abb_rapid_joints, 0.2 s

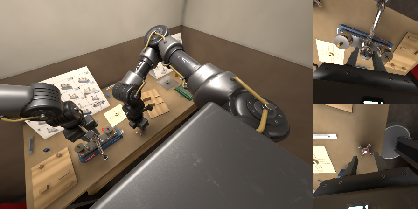R joints 95 17 -118 128 -66 -12 95, 374 -146 73, 1 0 -100, -98 -21 0, 48. L joints 114 2 -131 109 -46 11 -162, 460 70 135, 0 0 -100, -9 100 0, 40. Torso joints 754. Base. Camera 107 -49 642, 47 -40 -79, -65 -76 0
T_ROB_R: MoveAbsJ [95.2,17.0,-118.2,127.9,-65.8,-12.2,94.8], vmax, fine, tool0;
T_ROB_R: g_MoveTo 48.4;
T_ROB_L: MoveAbsJ [113.7,1.7,-130.5,109.4,-45.9,10.7,-161.5], vmax, fine, tool0;
T_ROB_L: g_MoveTo 39.8;
Set_torso [753.9];
Set_base [0.0,0.0,0.0];

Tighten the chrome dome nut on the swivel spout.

T_ROB_L: MoveAbsJ [113.0,2.5,-129.1,109.1,-47.7,10.6,-150.2], vmax, fine, tool0;
T_ROB_L: g_MoveTo 47.8;
